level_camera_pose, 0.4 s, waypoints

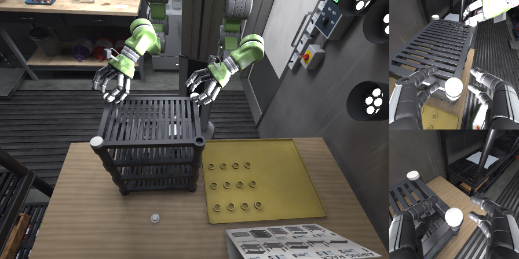R -287 504 539, -52 59 -62, -77 0 64, 61, tips 18 -39 146, 18 39 147, -18 38 146, -18 -38 146. L 31 505 566, -76 59 -28, -35 0 94, 61, tips 18 39 147, 18 -39 147, -18 -38 146, -18 37 146. Base. Camera 947, 5 79 61, 100 -7 0
R428626385448559438423500564061t500500500i500500500m500500500r500500500 L508626391424559472465500594061t500500500i500500500m500500500r500500500 B500500500

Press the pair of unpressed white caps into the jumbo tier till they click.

R428624385448559438423500564061m500502500r500499500 L508624391424559472465500594062m500499500r500502500
